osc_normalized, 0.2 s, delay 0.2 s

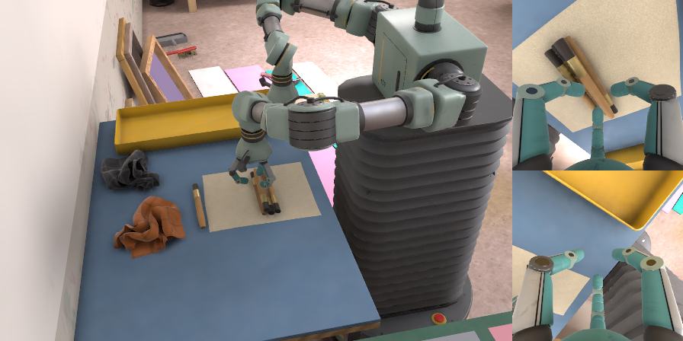R 366 -159 76, 0 0 -100, -100 0 0, 48, tips 0 -32 147, 28 16 146, -28 16 147. L 487 59 51, 0 0 -100, 100 2 0, 41, tips 0 29 132, 25 -14 132, -25 -14 132. Base. Camera 619 1151 961, -10 -78 -62, -98 16 -5

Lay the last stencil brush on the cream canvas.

[0.000, 0.000, 0.000, 0.000, 0.000, 0.000, 0.32, 0.000, 0.000, 0.000, 0.000, 0.000, 0.000, 0.000, 0.000, 0.000, 0.149, 0.013, -0.011, 0.000, 0.001, 0.008, 0.42, 0.000, 0.000, 0.000, 0.000, 0.000, 0.000, 0.000, 0.000, 0.000, 0.000, 0.000, 0.000]
